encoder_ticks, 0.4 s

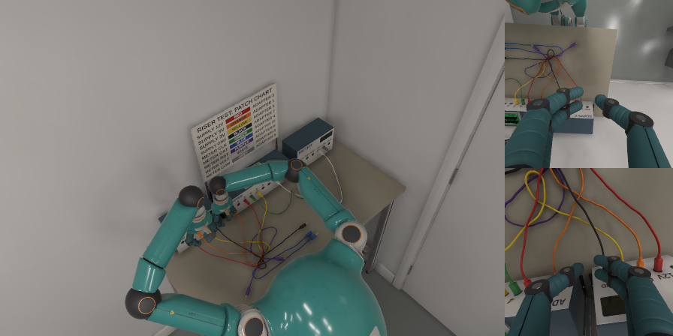R joints 122 37 -78 81 101 -90 -12, 528 8 970, 3 1 -100, 13 99 1, 14, tips 0 -16 145, 12 15 146, -12 16 146. L joints 158 77 -83 106 134 -109 -20, 350 185 1222, 6 0 -100, -1 100 0, 16, tips 0 17 145, 12 -16 146, -12 -17 147. Torso joints 412. Base. Camera -342 419 2305, 56 -37 -74, -62 -78 -8
3433,2472,1158,2968,3195,1019,1908,14,0,-16,145,12,15,146,-12,16,146,3847,2929,1101,3253,3577,802,1816,16,0,17,145,12,-16,146,-12,-17,147,412,0,0,2048

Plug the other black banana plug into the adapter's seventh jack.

3415,2669,1147,3229,3222,1044,2261,16,0,-17,146,12,17,147,-12,16,147,3842,2930,1099,3257,3575,807,1815,16,0,17,146,12,-16,146,-12,-16,146,414,0,0,2048
